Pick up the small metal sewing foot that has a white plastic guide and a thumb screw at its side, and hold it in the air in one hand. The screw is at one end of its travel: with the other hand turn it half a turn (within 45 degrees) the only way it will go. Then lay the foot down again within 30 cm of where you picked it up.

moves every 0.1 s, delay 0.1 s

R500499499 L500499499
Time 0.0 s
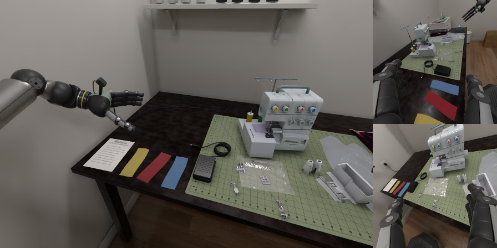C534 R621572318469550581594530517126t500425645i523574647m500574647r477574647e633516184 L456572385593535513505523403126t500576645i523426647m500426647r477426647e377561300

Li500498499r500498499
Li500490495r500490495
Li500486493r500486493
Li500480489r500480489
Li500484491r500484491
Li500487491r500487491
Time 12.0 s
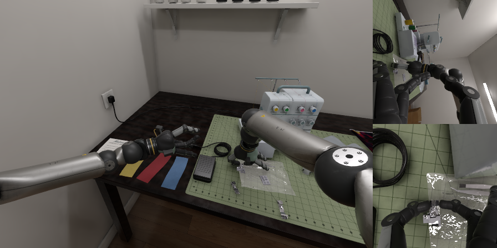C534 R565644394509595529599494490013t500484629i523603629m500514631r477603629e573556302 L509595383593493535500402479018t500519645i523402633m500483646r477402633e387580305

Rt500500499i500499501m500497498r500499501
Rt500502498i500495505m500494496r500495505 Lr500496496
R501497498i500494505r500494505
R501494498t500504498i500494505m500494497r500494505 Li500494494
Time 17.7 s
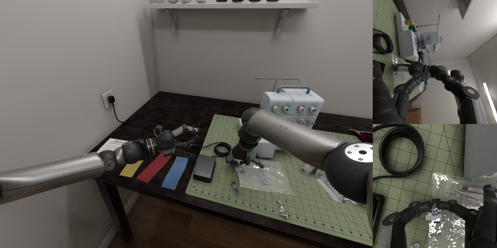C534 R561642393505595530600493505006t500486628i523595635m500509629r477595635e576554301 L509595383593493535500402479018t500519645i523397629m500483646r477397629e387580305

Rt500504501m500497502
Rt500505501m500496501
Rt500502500m500499500r500503497
R502499498499500501500t500496500m500507500
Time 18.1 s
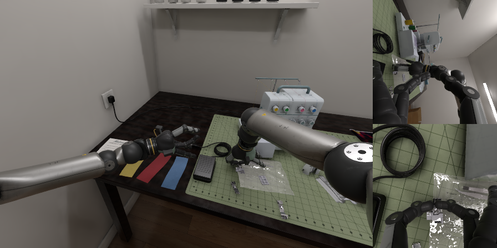C534 R561642393505595530600493505000t500490629i523602630m500506631r477602629e576553302 L509595383593493535500402479018t500519645i523397629m500483646r477397629e387580305

R503499499497501501500t500491501m500511500
R504501499495502500500t500492500
R503501499495502500500
R502499498497501501500m500502500
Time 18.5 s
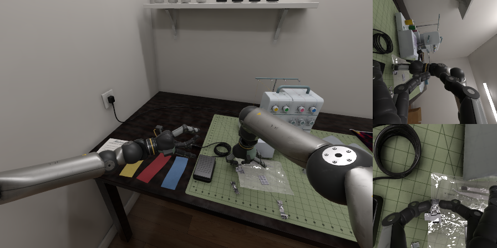C534 R562642393505597524600494503015t500483629i523602629m500516631r477602629e569556302 L509595383593493535500402479018t500519645i523397629m500483646r477397629e387580305

R501498498e489505500
R502501496e499502501
R501503496e501502500
Re501501499
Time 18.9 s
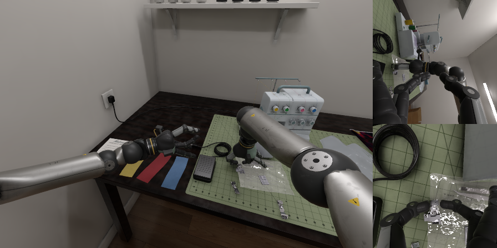C534 R562643394504597523600495503017t500482629i523602629m500517631r477602629e563558303 L509595383593493535500402479018t500519645i523397629m500483646r477397629e387580305

R500501497
Re499500501
hold
hold
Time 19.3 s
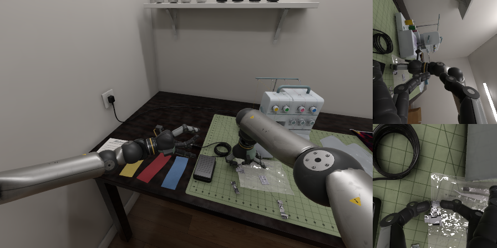C534 R562644393504597523600495503017t500482629i523602629m500517631r477602629e564558303 L509595383593493535500402479018t500519645i523397629m500483646r477397629e387580305

hold
Rt500501500
Rt500505500m500496500
Rt500506500m500495500
Rt500505500m500495500
Rt500504500m500495500
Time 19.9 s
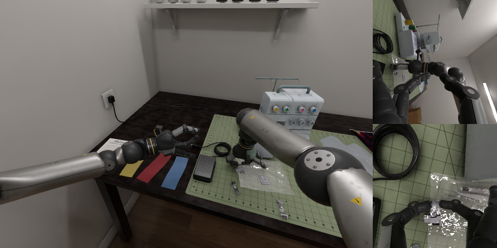C534 R562644393504597523600495503012t500485629i523602629m500514631r477602629e564557303 L509595383593493535500402479018t500519645i523397629m500483646r477397629e387580305

Rt500500499i500500501m500497498
Rt500501498i500497503m500494496r500498502
R501499497i500494505r500496504
R501497497t500504498i500494505m500494497r500495504
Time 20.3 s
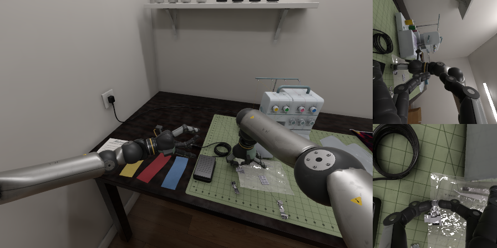C534 R562643394504597523600495503011t500485630i523602629m500514631r477602629e564557303 L509595383593493535500402479018t500519645i523397629m500483646r477397629e387580305

R501495497i500494505r500494505
R501494497i500494505r500494505
R500494497i500493505r500494505
R500494497r500493505
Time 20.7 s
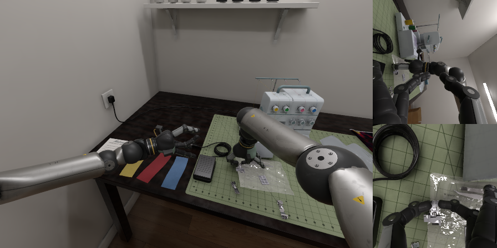C534 R562642394504597523600495503011t500485630i523595635m500513631r477596634e565556303 L509595383593493535500402479018t500519645i523397629m500483646r477397629e387580305

R500495497r500493504
Ri500497502r500495503
Ri500496502r500495503
hold
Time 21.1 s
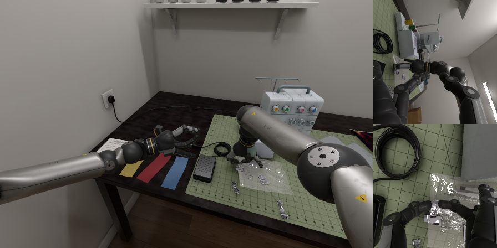C534 R562641394504597523600495503011t500485630i523589640m500514631r477588640e565555303 L509595383593493535500402479018t500519645i523397629m500483646r477397629e387580305

hold
R501500496i500498501r500498501
R501503496
R501505497
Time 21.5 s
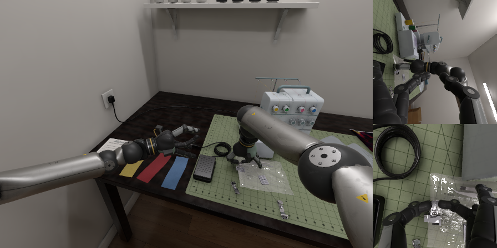C534 R562641393504597523600495503011t500485630i523585641m500514631r477585642e565555303 L509595383593493535500402479018t500519645i523397629m500483646r477397629e387580305

R500505497
R500504497
hold
Rt500502498i500502499m500495497r500500501
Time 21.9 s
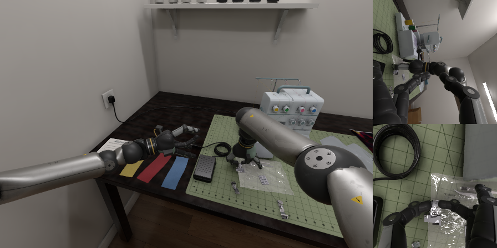C534 R562642394505597523600494503011t500485630i523585642m500514631r477587640e564556303 L509595383593493535500402479018t500519645i523397629m500483646r477397629e387580306

Rt500499499i500509494m500499499r500507496
Rt500496499i500515490m500504499r500513491
Rt500495500i500515489m500505500r500514489
Rt500495500m500506500
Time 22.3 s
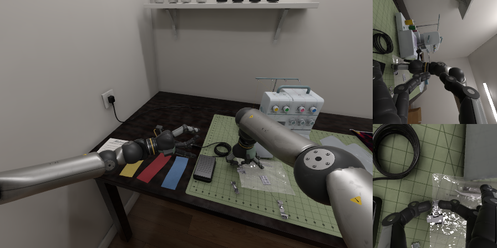C534 R562643393505597523600494503013t500483629i523595635m500515630r477595636e564557303 L509595383593493535500402479018t500519645i523397629m500483646r477397629e387580305

Ri500505495
hold
Rt500501500m500499500
R500498497t500497500i500501500m500502500
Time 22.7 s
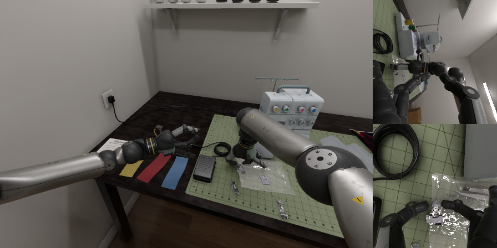C534 R562643393504597523600495503022t500480629i523602629m500519631r477602629e564557303 L509595383593493535500402479018t500519645i523397629m500483646r477397629e387580305

R499497497t500494500m500506500
R499496497500500499500t500490501m500509500
R498496497500500498500t500492501
R499498494500500497500
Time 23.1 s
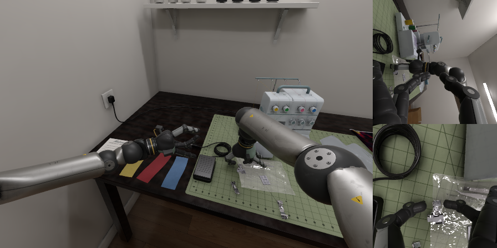C534 R562642393505597523600494503033t500474629i523603629m500525631r477603629e564556303 L509595383593493535500402479018t500519645i523397629m500483646r477397629e387580305

R500499488500500496500
R501498484500500497500t500499500
R501497481
R501498482
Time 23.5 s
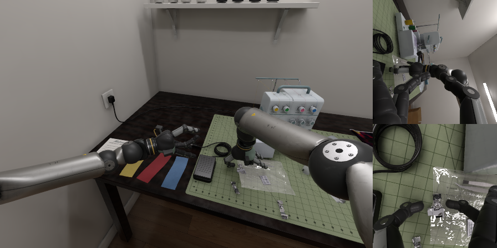C534 R562642389510597523599489503039t500470629i523603629m500528631r477603629e569552302 L509595383593493535500402479018t500519645i523397629m500483646r477397629e387580305

R501498486
R500499490
hold
hold
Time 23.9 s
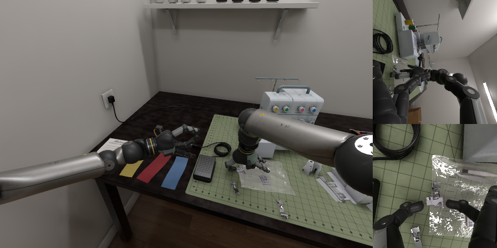C534 R562641384510597523599489503040t500470629i523602629m500528631r477603629e578549301 L509595383593493535500402479018t500519645i523397629m500483646r477397629e387580305

hold
hold
R501500498500498500500t500502500m500498500
R502502498500497501500t500503499i500499501m500497499r500498501
R503503498501497501500t500502500i500500499m500499500r500500501
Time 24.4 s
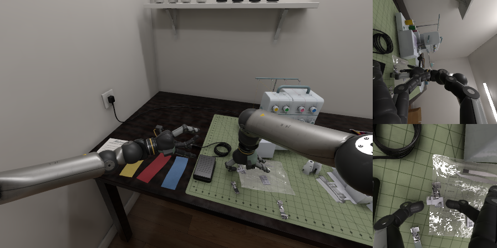C534 R562642384509597523599490505038t500471629i523602629m500527631r477603629e578549301 L509595383593493535500402479018t500519645i523397629m500483646r477397629e387580305

R502503497501497500500
R502501498500498500500
Ri500504497
Ri500504496r500501500
